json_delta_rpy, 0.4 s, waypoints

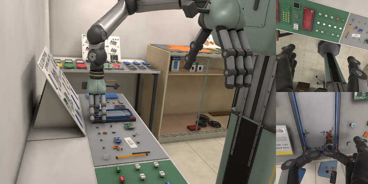R 500 -311 892, 3 8 -100, 15 99 8, 3, tips 0 -12 129, 23 83 142, 0 9 131, -23 87 141. L 409 197 1191, 0 0 -100, 0 -100 0, 126, tips 0 76 145, 23 -74 147, 0 -74 147, -23 -74 147. Base. Camera 769 556 1282, -45 -84 -30, -89 44 9

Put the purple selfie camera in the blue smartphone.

{"right": {"position": {"x": -0.2, "y": -0.1, "z": -6.0}, "rotation": {"roll": 0.0, "pitch": -1.0, "yaw": -0.2}, "grip": 0.00, "thumb": {"thumb_x": 0.0, "thumb_y": 4.0, "thumb_z": -2.5}, "index": {"index_x": 0.0, "index_y": -0.1, "index_z": 0.0}, "middle": {"middle_x": 0.0, "middle_y": -5.9, "middle_z": -3.4}, "ring": {"ring_x": 0.0, "ring_y": 4.0, "ring_z": -2.9}}, "left": {"position": {"x": -0.3, "y": -0.2, "z": 0.1}, "rotation": {"roll": 0.0, "pitch": -0.1, "yaw": 0.0}}}
